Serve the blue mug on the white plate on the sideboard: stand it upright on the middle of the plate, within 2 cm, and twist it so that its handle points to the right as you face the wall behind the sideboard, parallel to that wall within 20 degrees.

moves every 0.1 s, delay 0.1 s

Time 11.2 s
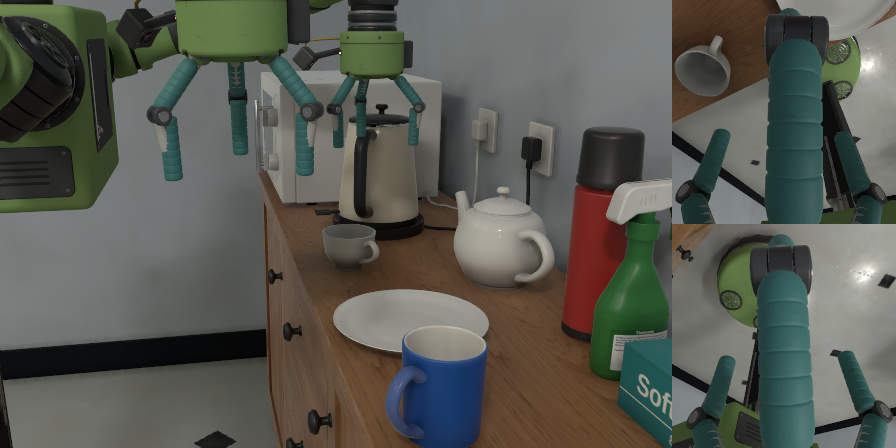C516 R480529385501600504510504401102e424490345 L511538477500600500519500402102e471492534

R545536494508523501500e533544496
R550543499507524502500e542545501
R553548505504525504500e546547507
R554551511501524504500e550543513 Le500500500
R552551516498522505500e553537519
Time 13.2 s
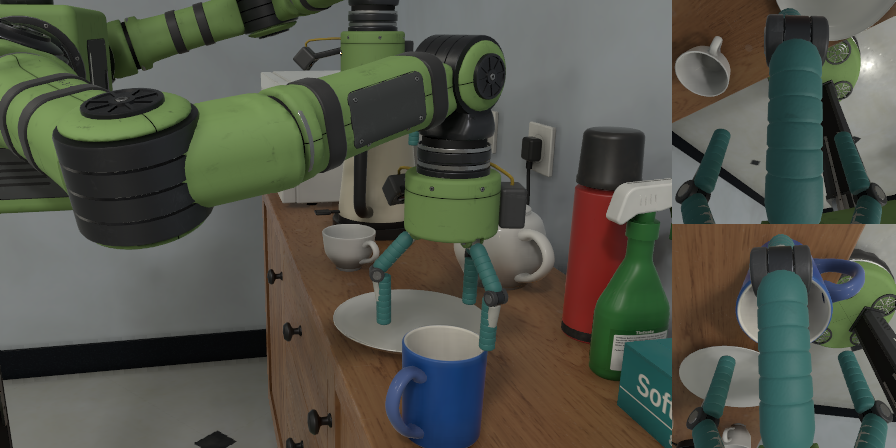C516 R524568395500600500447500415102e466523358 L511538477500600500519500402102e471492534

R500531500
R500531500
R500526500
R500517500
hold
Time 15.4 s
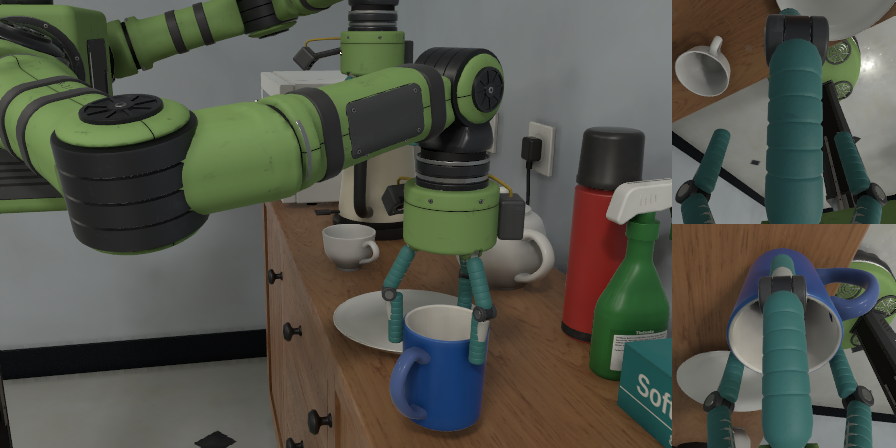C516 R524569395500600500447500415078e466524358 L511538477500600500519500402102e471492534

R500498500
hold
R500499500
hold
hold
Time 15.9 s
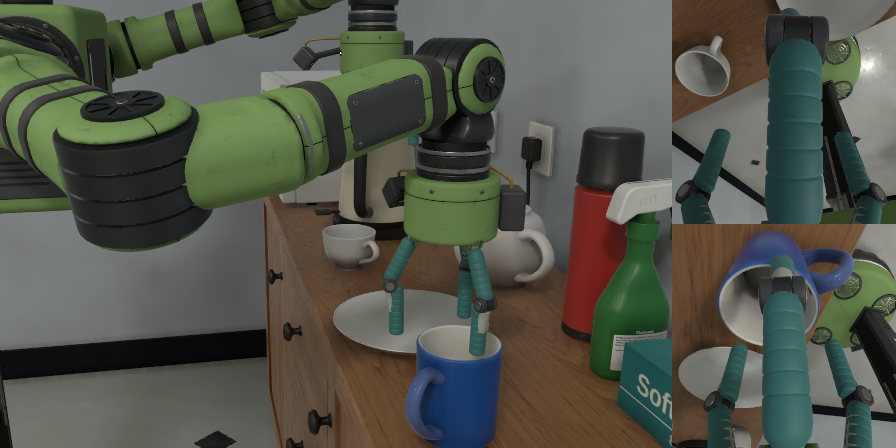C516 R524568395500600500447500415078e466523358 L511538477500600500519500402102e471492534

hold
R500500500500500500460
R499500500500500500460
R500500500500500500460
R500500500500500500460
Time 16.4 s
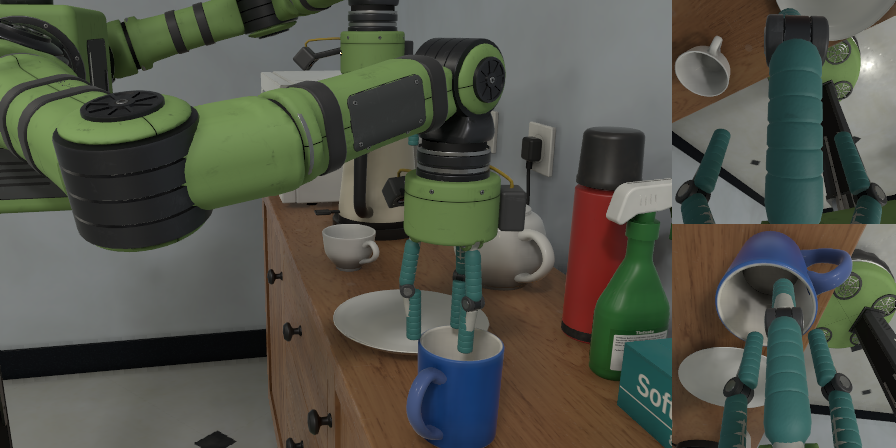C516 R524568395500600500447500415032e466523358 L511538477500600500519500402102e471492534

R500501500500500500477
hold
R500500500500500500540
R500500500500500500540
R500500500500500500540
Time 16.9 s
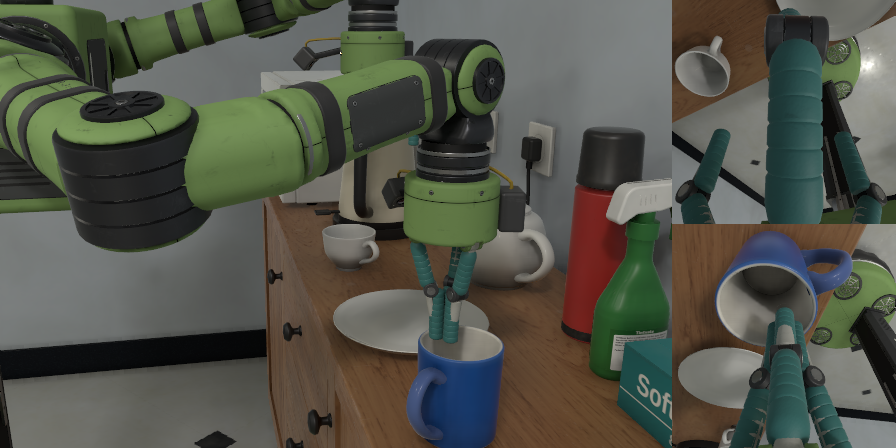C516 R524568395500600500447500415007e466523358 L511538477500600500519500402102e471492534

R500500500500500500540
R500500500500500500540
R500500500500500500540
R500500500500500500535
hold
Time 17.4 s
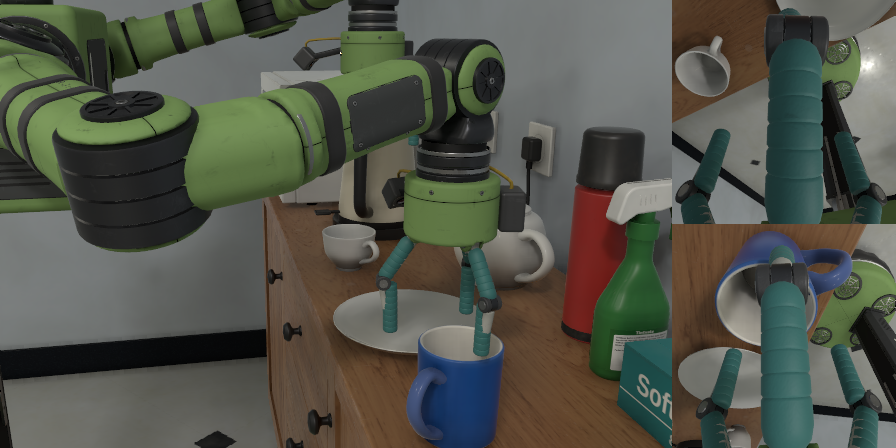C516 R524568395500600500447500415100e466523358 L511538477500600500519500402102e471492534

hold
R503501500
R508502500
R511508500
R511516500
R507524500
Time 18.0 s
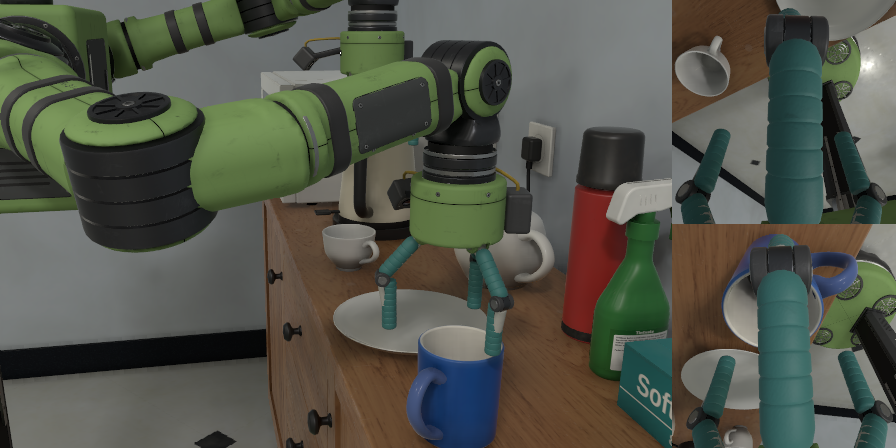C516 R526569395500600500447500415102e467524359 L511538477500600500519500402102e471492534

R504528500
R501527499
R500523500
R500516500
hold
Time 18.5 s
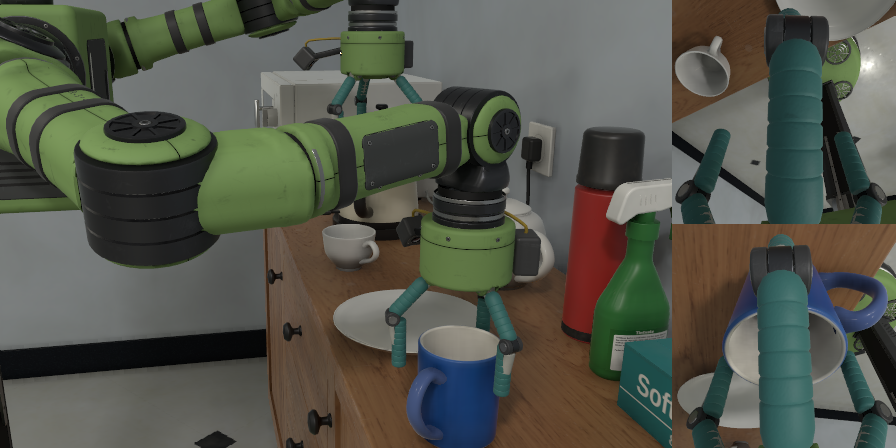C516 R528579395500600500447500415102e467527360 L511538477500600500519500402102e471492534

hold
hold
R500500500500500500460
R500500500500500500460
R500500500500500500460
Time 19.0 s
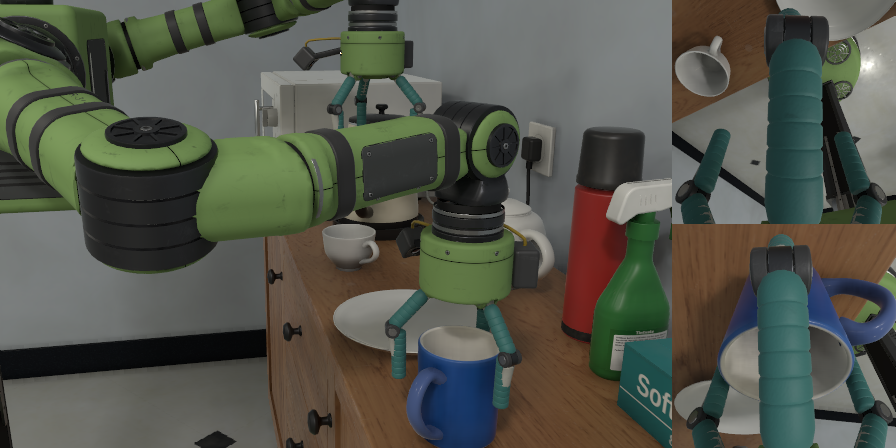C516 R528581395500600500447500415100e467528360 L511538477500600500519500402102e471492534

R500500500500500500460
R500500500500500500490
R500496500500500500490
R500490500500500500490
R500480500
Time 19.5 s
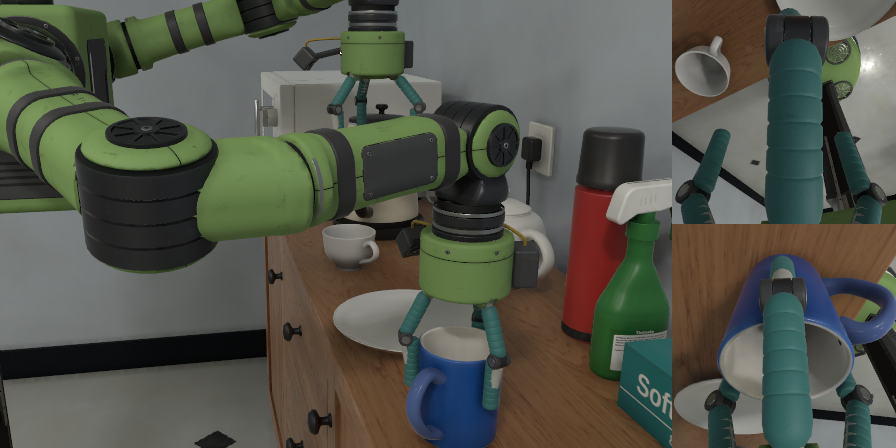C516 R528581395500600500447500415076e467528360 L511538477500600500519500402102e471492534

R500469500
R500466500
R500469501
R500479500
hold
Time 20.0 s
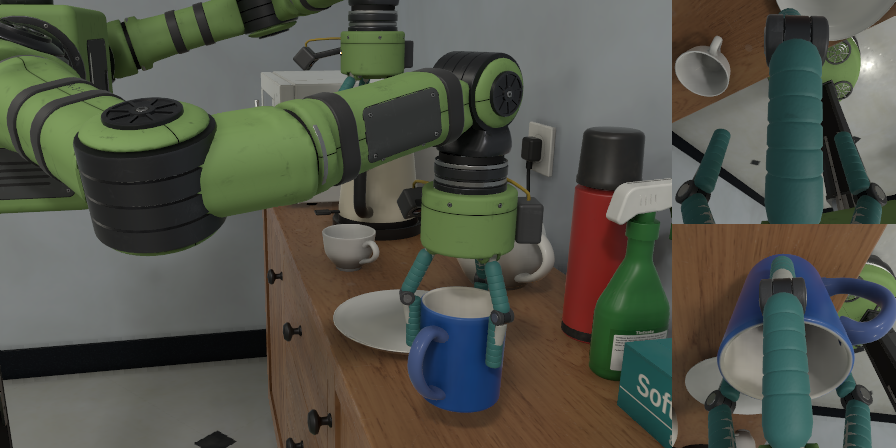C516 R528570395500600500447500415076e468524360 L511538477500600500519500402102e471492534

hold
hold
R499499502
R499499509500499500500
R498499519500497500500
R497499532500491500500
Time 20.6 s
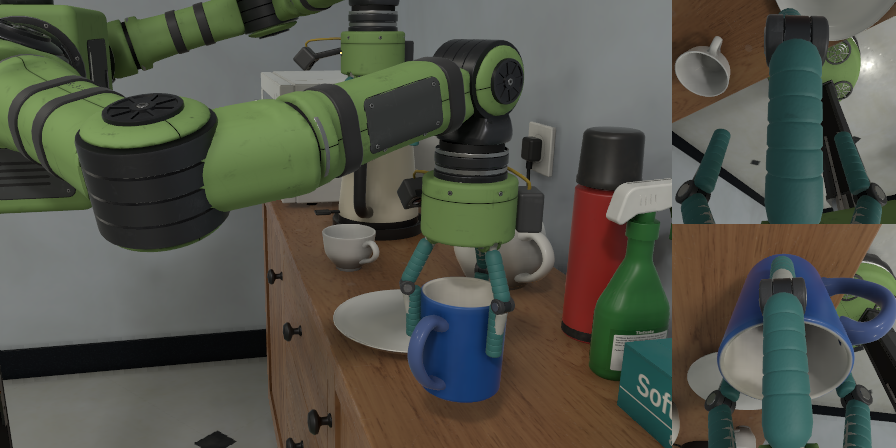C516 R528568396500600500447500415076e469524361 L511538477500600500519500402102e471492534

R495499543500485500500
R495499550500480500500
R494498553500477500500
R495498553500476500500
R494498552500476500500
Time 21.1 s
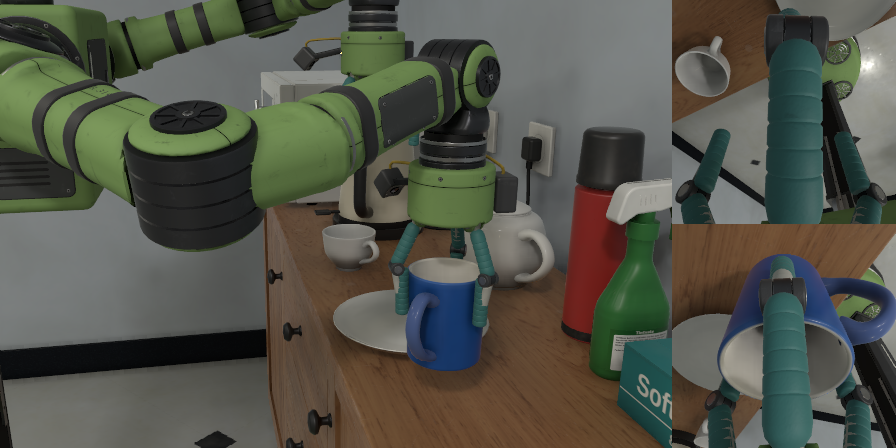C516 R526568413500600500466500406076e475526367 L511538477500600500519500402102e471492534

R494499552500476500500e520500528
R494499552500476500500e521494530
R495499553501476500500e520493531
R495501552501476500500e519496533
R495509550501477500500
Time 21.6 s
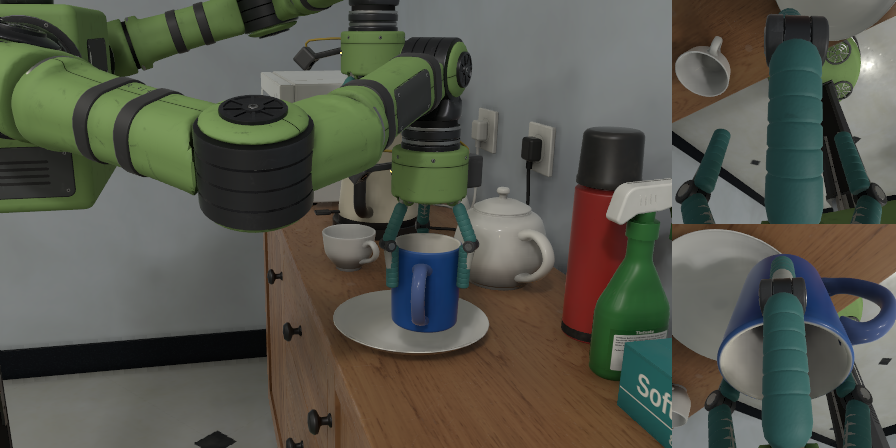C516 R524568434500600500500500400076e484525380 L511538477500600500519500402102e471492534

R495518545500479500500
R496526533500485500500
R497528519
R499523508
R499516502
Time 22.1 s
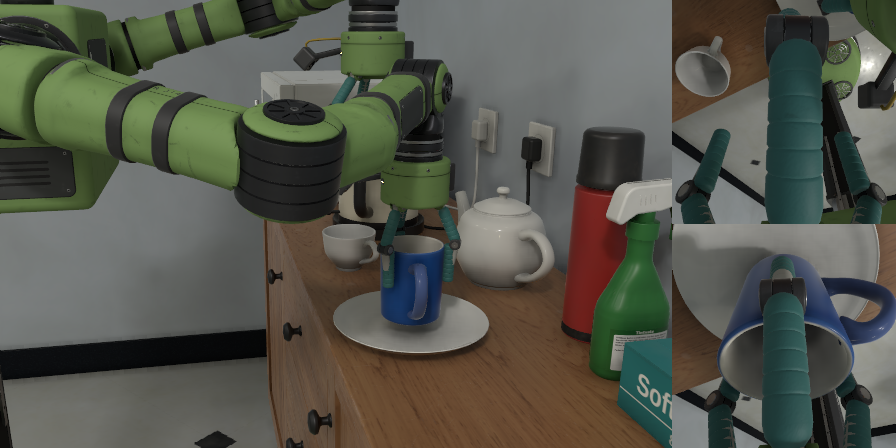C516 R522576451500600500527500404076e489528391 L511538477500600500519500402102e471492534

hold
hold
R500501500
hold
hold
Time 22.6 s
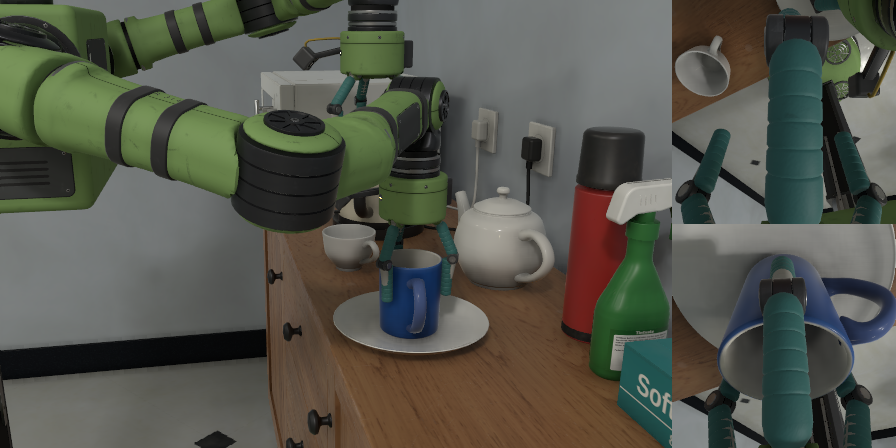C516 R522580452500600500527500404076e488530391 L511538477500600500519500402102e471492534

R500502500500500500526
hold
hold
hold
R500495500
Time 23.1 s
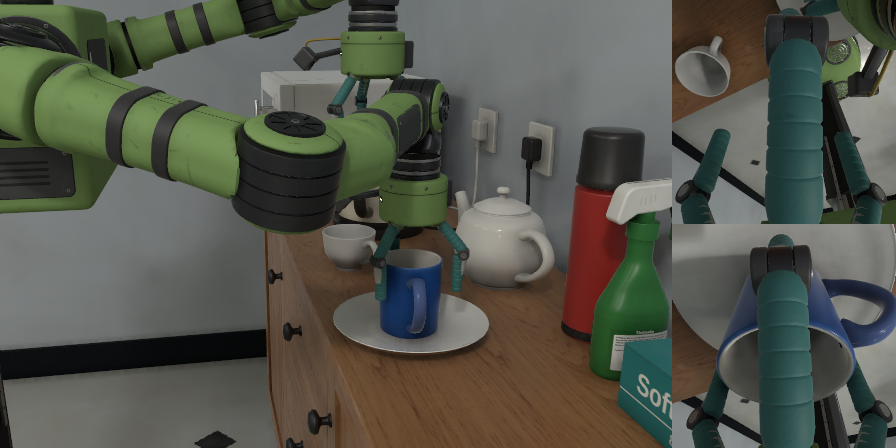C516 R522580452500600500527500404102e488530392 L511538477500600500519500402102e471492534

R500487500
R500472500
R500456500e505474500
R497445496e505463497
R492440490e501453488
